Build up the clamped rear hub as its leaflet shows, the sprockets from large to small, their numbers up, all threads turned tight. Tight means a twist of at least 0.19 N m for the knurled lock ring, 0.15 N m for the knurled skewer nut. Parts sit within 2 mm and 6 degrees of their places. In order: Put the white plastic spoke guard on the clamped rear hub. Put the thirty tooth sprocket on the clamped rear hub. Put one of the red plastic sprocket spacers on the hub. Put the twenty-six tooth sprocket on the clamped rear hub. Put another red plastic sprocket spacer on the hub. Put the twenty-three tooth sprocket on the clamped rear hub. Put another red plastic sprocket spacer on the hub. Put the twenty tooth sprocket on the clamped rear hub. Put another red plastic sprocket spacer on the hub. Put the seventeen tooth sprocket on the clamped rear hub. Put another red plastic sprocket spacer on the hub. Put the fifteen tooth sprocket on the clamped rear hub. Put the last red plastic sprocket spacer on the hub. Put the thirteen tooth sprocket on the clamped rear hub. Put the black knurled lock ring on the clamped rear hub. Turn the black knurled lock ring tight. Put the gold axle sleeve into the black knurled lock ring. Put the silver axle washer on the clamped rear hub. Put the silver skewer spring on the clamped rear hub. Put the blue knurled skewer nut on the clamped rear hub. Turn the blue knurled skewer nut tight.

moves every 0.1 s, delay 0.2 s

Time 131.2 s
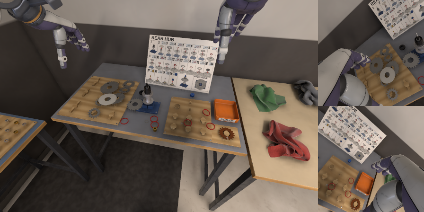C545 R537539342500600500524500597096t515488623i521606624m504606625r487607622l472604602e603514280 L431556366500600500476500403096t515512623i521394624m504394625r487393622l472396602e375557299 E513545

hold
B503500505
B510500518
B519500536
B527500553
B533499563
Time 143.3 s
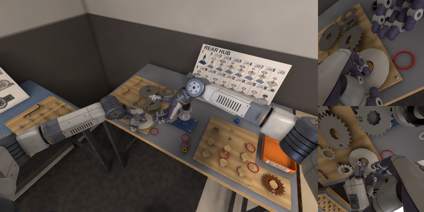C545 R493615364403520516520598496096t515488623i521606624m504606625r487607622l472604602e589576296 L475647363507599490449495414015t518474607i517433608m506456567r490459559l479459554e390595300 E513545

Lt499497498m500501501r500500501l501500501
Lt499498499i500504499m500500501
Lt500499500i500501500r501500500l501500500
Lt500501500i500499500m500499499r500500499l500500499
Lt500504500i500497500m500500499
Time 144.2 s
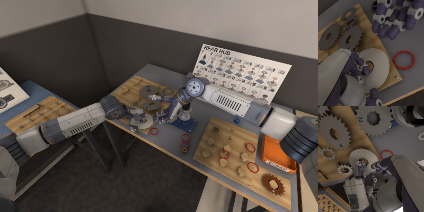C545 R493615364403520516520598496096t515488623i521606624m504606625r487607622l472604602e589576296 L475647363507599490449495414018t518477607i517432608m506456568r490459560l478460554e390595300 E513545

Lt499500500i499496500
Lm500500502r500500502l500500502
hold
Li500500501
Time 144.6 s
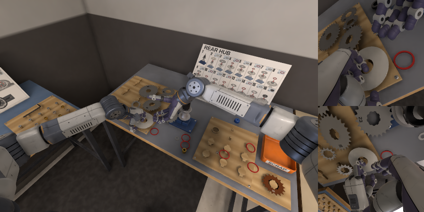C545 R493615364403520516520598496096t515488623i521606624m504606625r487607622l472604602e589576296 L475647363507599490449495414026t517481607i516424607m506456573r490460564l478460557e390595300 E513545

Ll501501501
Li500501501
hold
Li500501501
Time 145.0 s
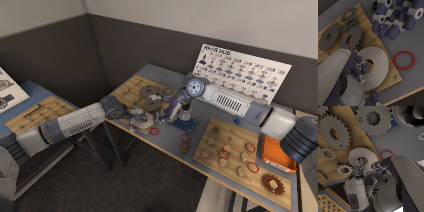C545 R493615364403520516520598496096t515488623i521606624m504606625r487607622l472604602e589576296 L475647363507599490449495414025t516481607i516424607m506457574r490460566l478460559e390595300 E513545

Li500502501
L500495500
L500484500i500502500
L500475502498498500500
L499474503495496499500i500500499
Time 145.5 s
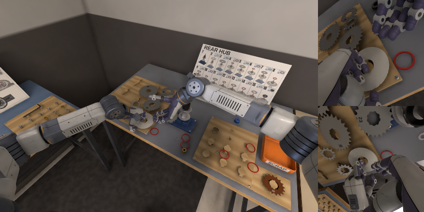C545 R493615364403520516520598496096t515488623i521606624m504606625r487607622l472604602e589576296 L475647363507599490449495414025t516481607i516425608m506457574r490460566l479461560e390595300 E513545

R495500502500499500500 L499479505490491497500
R485500506500497500500e484497509 L497486506483484496500
R482500507500497500500 L497489507478479495500e511497515
R489500505 L496490508476478495500e511496515
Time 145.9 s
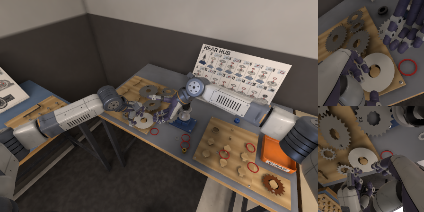C545 R492615365403520516520598497096t515488623i521606624m504606625r487607622l472604602e589576296 L475637364510598483455489412024t516480607i516426607m506457574r490460566l479461560e390592303 E513545

L496487509476477494500
L497487507476478494500
L496487507476478495500
L495489507476478495500
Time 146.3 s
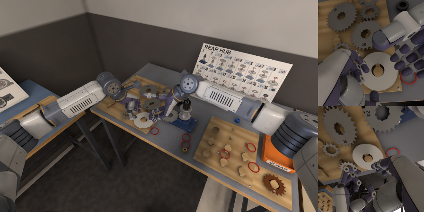C545 R488615366403521513520598497096t515488623i521606624m504606625r487607622l472604602e584575299 L474631366525587458480463409024t516480607i516426607m506457574r490460566l479461560e395590308 E513545

L494489507477478495500
L495489507476477494500
L495488506476477494500
L496489505476478495500
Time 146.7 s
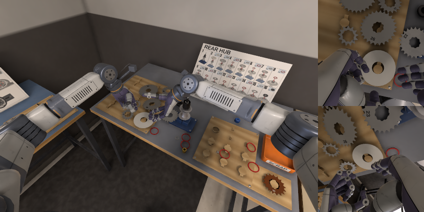C545 R488614366403520513520598497096t515488623i521606624m504606625r487607622l472604602e584575299 L473626368547568443503435424024t516480607i516426607m506457574r490460566l479461560e399589312 E513545

L496489505477478495500
L496489505477478495500
L495489504476478494500
L495489504476478494500
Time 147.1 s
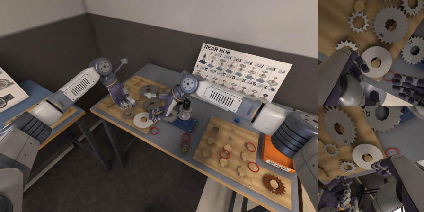C545 R488614366403520513520598497096t515488623i521606624m504606625r487607622l472604602e584575299 L472620370569544443517413453024t516480607i516426607m506457574r490460566l479461560e402589314 E513545

L496491503481482495500
hold
L500499500497498500500
hold
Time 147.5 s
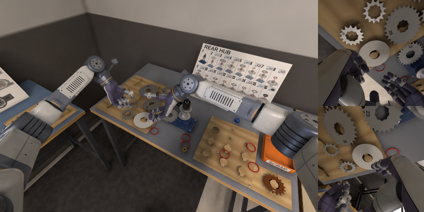C545 R488614366403520513520598497096t515488623i521606624m504606625r487607622l472604602e584575299 L471615372586524454520403485024t516480607i516426607m506457574r490460566l479461560e402590314 E513545

hold
hold
Lt500504505i499493504m500499505r500500501
Lt501518512i500475507m499488524r500500512l500501505
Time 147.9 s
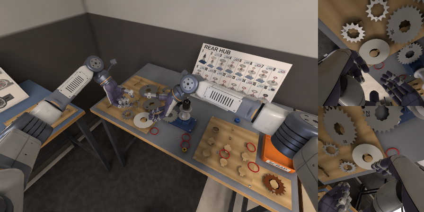C545 R488614366403520513520598497096t515488623i521606624m504606625r487607622l472604602e584575299 L471615372588521457519402492024t516480607i516426607m506457574r490460566l479461560e402590314 E513545

Lt501534512i502457503m497454540r497477541l499493529
Lt499546498i504457496m498423529r494436546l494460545
Lt497538488i505473493m499426508r495418526l489422524
Li504486495r500436501l491425497
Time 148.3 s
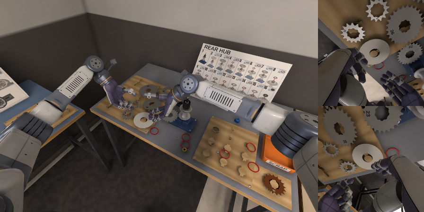C545 R488614366403520513520598497096t515488623i521606624m504606625r487607622l472604602e584575299 L471615372588521457519402491079t517505620i517392614m505431610r489452596l478461579e403590314 E513545

Lt499507493i502494497r503467489l495454479
Lt500502497r502486492l501485488
Lm500499499l501494493
Rt500497499i500504498m500502499 Lr500497498
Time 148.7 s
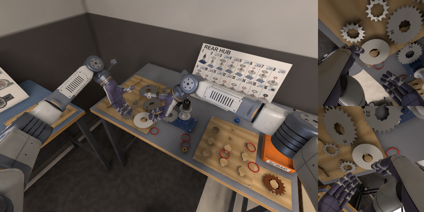C545 R488614366403520513520598497096t515488623i521606624m504606625r487607622l472604602e584575299 L471615372588521457519402491096t515536607i521371607m504370609r487374608l469379588e403590314 E513545

Rt499489495i500513494m500508496r500505498l500502499
Rt499482490i500519488m500515491r500509495l499507495
Rt502480486i500520486m500516489r500518488l498515488
Rt502486488i500513489m500515488r500519486l498516485
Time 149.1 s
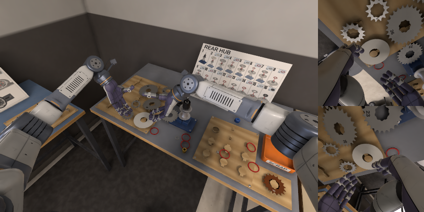C545 R488614366403520513520598497096t514481620i521612621m504611623r487609621l472605602e584575299 L471615372588521457519402491096t515536606i521370607m504370608r487369604l470376585e403590314 E513545

Ri500507493m500510491r500513489
Rt498498497r500507494
Rt499499499i500501498r500503497l500504496
R500502501500499500500l499504496 L500502500500499500500
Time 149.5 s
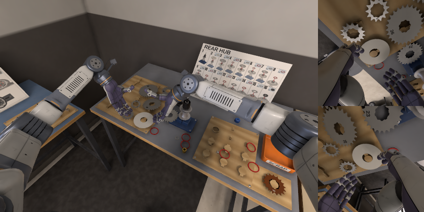C545 R488614366403520513520598497096t516464608i521629609m504628610r487628607l470620590e584575299 L471615372588521457519402491096t515536606i521370607m504370608r487369604l470376585e403590314 E513545

R501511505499497499500l499504495 L500512501500497499500
R502521508499495499500 L500522502500494498500
R501524506499496499500 L501525502
R499520503 L501519501
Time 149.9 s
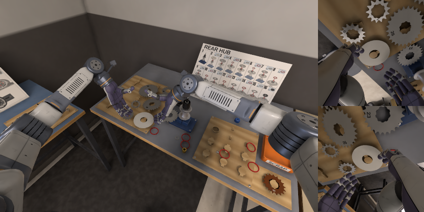C545 R488617368403521510521598497096t515464607i521630607m504630608r487631604l470623586e583575299 L471617373589521459519402492096t515536606i521370607m504370608r487369604l470376585e402591313 E513545

R499513500 L502513500
R500508500 L501508499
R498503500 L502504499
R495501501 L503501499
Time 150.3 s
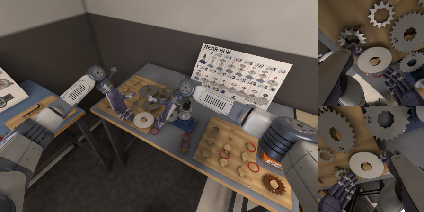C545 R488624368403522508521598497096t515464607i521630607m504630608r487631604l470623585e579580299 L472625373590519462518402492096t515536606i521370607m504370608r487369604l470376585e403594311 E513545

R494500501 L505500499
R494500502 L506500499
R496500502 L506500499
R496500501 L505499499e499497501
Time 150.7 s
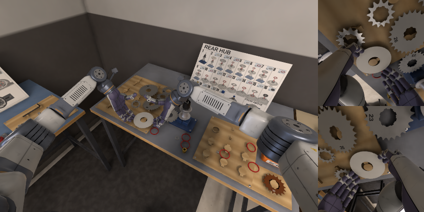C545 R487625369403522508522598497096t515464607i521630607m504630608r487631604l470623585e578580299 L473625373590520462518402492096t515536606i521370606m504370608r487369604l470376585e403595311 E513545

R496499500 L504498499i500501501
R497497500m501499501 L503497499i500502502
R498493500 L502494500
R498489500i500499501 L502490500m501503502
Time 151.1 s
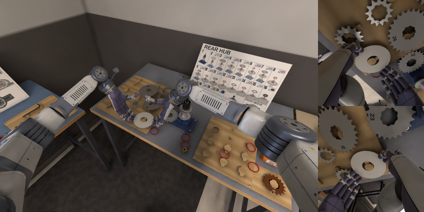C545 R486625369403523508523597497096t515464607i521630606m503632607r487631604l470623585e576580300 L474625372590521462519402492096t515536606i521369606m503368607r487369604l470376585e403594312 E513545

R498484500m501497502 L502485499500500499500i500503502
R498482500501500502500 L502482499m501504502
R498481499m502496503e505489502 L502480499500500499500i500503503
R499482499m502495503e505490501 L502481499500500499500m502504503
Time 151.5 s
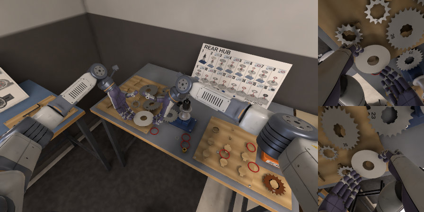C545 R486621369403523508523597497096t515464607i521631606m503633607r487631604l470623585e577578300 L474622372590521462519402492096t515536606i521369606m503368607r487369604l470376585e402593312 E513545

R499487500i500498501 L503487499
Ri500498501m502495503 Li499503502
Rm501494503
hold
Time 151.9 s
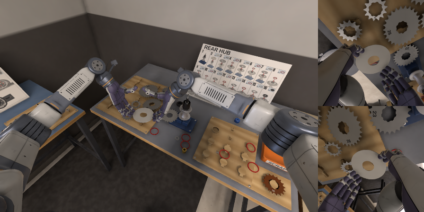C545 R486615369403522508522597497096t515464607i521630607m504632607r487631604l470624585e579574301 L474615372590522463520402491096t515536606i522370607m504369608r487369604l470376585e401591313 E513545

Ri500499502m501494504
R501491499501499502500 L507491499i499503501m502504502
R510478499i500499501 L515478498501500498500
R517466499502499502500m501494503 L523467498
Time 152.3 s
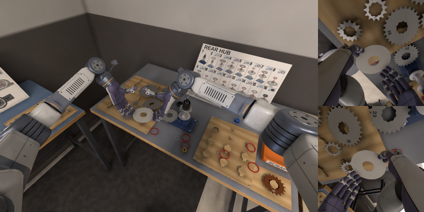C545 R486615369403523508522597497096t515464607i521630607m504631607r487631604l470624585e579574301 L474615372590522462520402492096t515536606i522370607m504369608r487369604l470376585e401590313 E513545

R521462498m501493503 L526463497501500498500
R520462498502499502500 L526462497
R519463499 L525463497501499498500
R519462499502499501500e516483496 L525463498
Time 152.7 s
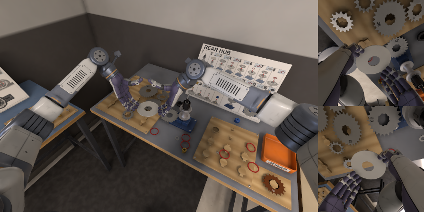C545 R494603369403523508523597499096t515464607i521629608m504631608r487631604l470624585e585569300 L482603372590523463521403490096t515536606i522371607m504370608r487369604l470376585e403588316 E513545

R520462499e516482495 L526462498501500497500
R521464498502499502500i500501499m501494503e516482495 L527464497501500497500i498502501
R523465498502498502500 L529465497
R526469498502498502500 L532469497501500498500
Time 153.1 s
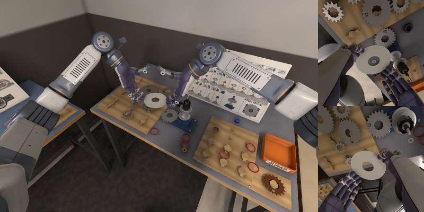C545 R503588368403523508524597501096t515464607i521629608m504630608r487631604l470624585e592562298 L491589371591523465520403489096t515536606i522371607m504370608r487369604l470376585e408584320 E513545

R530473499502499502500 L536472498501500498500m502503502
R534480499502499502500 L540480497501499497500i498502502
R538486498i499501499m501494504 L543487498501499497500
R540492498502499502500 L545493497i498502502
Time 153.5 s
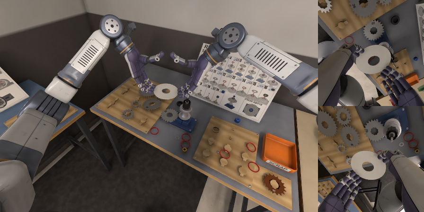C545 R513577368403523507524597503096t515464607i521629607m504631608r487631604l470624585e598556295 L501577370591524465520403487096t515536606i521370607m504370608r487369604l470376585e416578325 E513545

R540497499 L546497498501500498500
R534504499501499502500 L540503498
R523512499501499502500i501500500 L529512498501500498500
R511519499e508508493 L517519498
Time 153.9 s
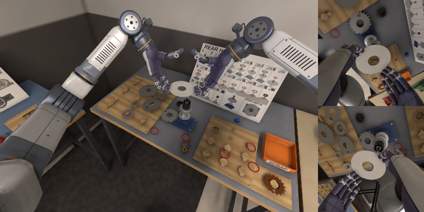C545 R531574367403523507524597505096t515464607i520630606m504631608r487631604l470624585e606556289 L519574370591524467520403485096t515536606i521370607m504369608r487369604l470376585e427577329 E513545

R502523500 L508524498m503504502
R498525500m502493503 L504526499
R497527499 L503526499
R497521499 L503521499i498503502
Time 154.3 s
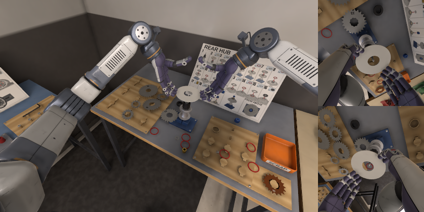C545 R537582367403523506524597506096t515464607i521630607m504631608r487631604l470624585e610558286 L525582369591524467520403484096t515536606i521370607m504369608r487369604l470376585e431580329 E513545

R497511500
hold
Rm501495503
L503500499i498504501m503505502
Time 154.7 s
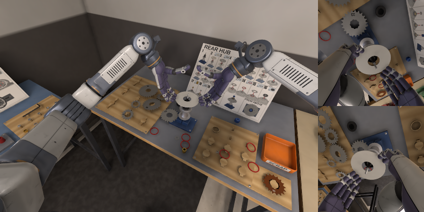C545 R537589366403523506523597506096t515464607i521630607m504629608r487631604l470624585e610563285 L524589369591524467520403485096t515536606i521370607m504369608r487369604l470376585e430584327 E513545

Ri499500500
R496499500501499501500 L503500499499500497500
R493501500500499497500 L500503499499500493500m503504503
R489502500500500493500i500500501m501495504 L496508499499500489500i498502502e488514491
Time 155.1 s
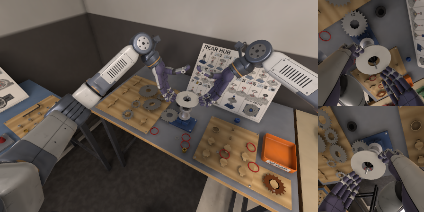C545 R537589367403523506524597506096t515464607i521630607m504630608r487631604l470624585e610563286 L525589369591524467520403484096t515536606i521371607m504370608r487369604l470376585e430584327 E513545

R486503500499500491500 L493512499499500487500m503503503
R486503500499499491500 L493510499499500487500
R490504500500499494500m501494503 L497508499499500490500i497502502
R495504499 L501505499
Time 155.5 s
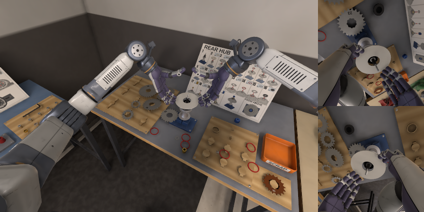C545 R534590367406534506535594504096t515464607i521630607m504631608r487631604l470624585e608560288 L522592369594513468509401486096t515536606i521371607m504369608r487369604l470376585e426588325 E513545

R498503499i500499500 L504502498m504504502
R500502499500500502500 L506500498
R500501499 Lm504505502
R500501499 L506499499
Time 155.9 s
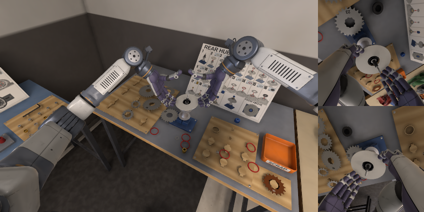C545 R533592367408539506539592505096t515464607i521630607m504631608r487631604l470624585e606558289 L521594369594508467504401486096t515536606i521370607m504369608r487369604l470376585e424592322 E513545

R502502499501500506500 L508498498500501502500
R505504499502500509500 L510497497501501505500m504505503
R506505498502499512500 L512496497501501507500
R505504498502499512500m501496502 L512497497501500508500i498503502
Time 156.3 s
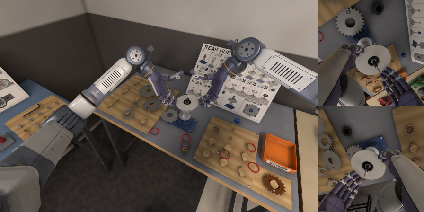C545 R534592366407537506538592505096t515464607i521629607m504630608r487631604l470624585e607559288 L523594369594510467506401486096t515536606i521370607m504369608r487369604l470376585e426591323 E513545

R505505499502500511500 L511498498501500507500i498504502
R503505499502500509500i500501500 L509499498502500505500
R501504499502500506500m501496502 L506501498501501502500
R498504500 L504502498m504505503
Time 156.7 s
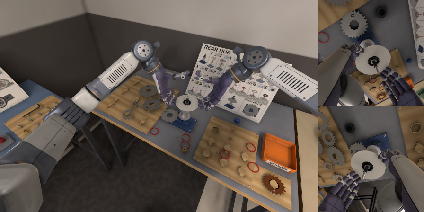C545 R537594366403524507524597507096t515464607i521629607m504630608r487631604l470624585e610565285 L525594369592524468520403484096t515536606i521370607m504369608r487369604l470376585e428587326 E513545

R497505500m501497502 L503505499
R497507500 L503507499
R497507500 L504507499i497502501
R497507500 L504507498
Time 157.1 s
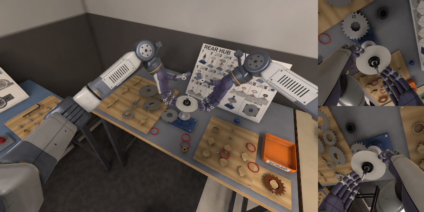C545 R537596366402521507522597508096t515464607i521630607m504630608r487631604l470624585e611567283 L525596369591527468522404483096t515536606i521371607m504370608r487369604l470376585e429586326 E513545

R497508500 L504507498
R497508500i501499499 L504508499
R497507500 L504508499m504504502
R498507500i501499500 L504507499
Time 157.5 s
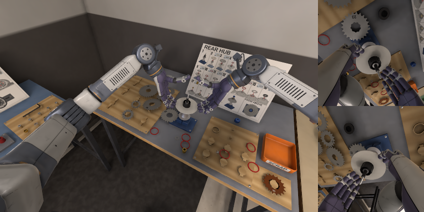C545 R537599366402521507522597508096t515464607i521630607m504631608r487631604l470624585e611569283 L525598368591527468522404482096t515536606i521371607m504370608r487369604l470376585e429587326 E513545

L503504498i497502501
R498502500500500502500i499500501m502495503 L503502499
hold
hold
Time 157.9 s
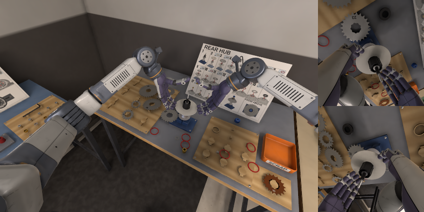C545 R537601366402521507522597508096t515464607i522629607m504631608r487631604l470624585e611570283 L525601368591527468522404482096t515536606i521371607m504370608r487369604l470376585e429588325 E513545

R497500500 Li497501501
R499500499 L502500499
R501500499 L499500499m504503502
R504500499 L496499500
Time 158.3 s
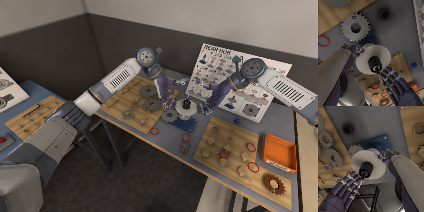C545 R537601366402521507521597508096t515464607i521629607m504631608r487631604l470624585e611570283 L525601369591527468522404483096t515536606i521370607m504370608r487369604l470376585e429589325 E513545

R506500499 L495499501
R510499498m500498500 L491499502
R515497497m499502499e508495494 L485497503i501499499m499500500
R520489496m499504498 L479490504i502498499m498498499
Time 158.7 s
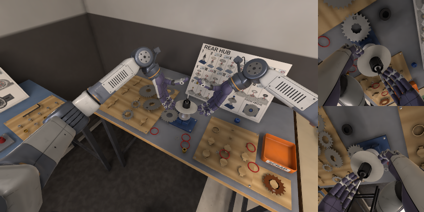C545 R539601365402520507520598508096t515464607i521629607m505627611r487631604l470624585e611571282 L524601369591526468521404482096t515536606i519372608m507372609r487369604l470376585e428589325 E513545

R524478495m499504498 L476479504m498498499
R520477495 L479477504m498498499
R511487498 L489486502m499499499
R503497500
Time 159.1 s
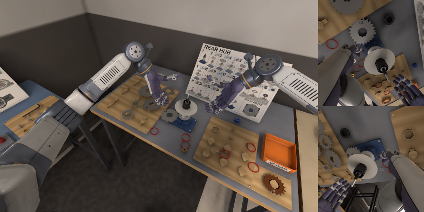C545 R547595363402519507520598508096t515464607i521629607m504630609r487631604l470624585e615568279 L516595370591525468520404483096t515536606i521370607m505370609r487369604l470376585e423587324 E513545

hold
hold
hold
Rt500502502i499497503m500493503r500498501
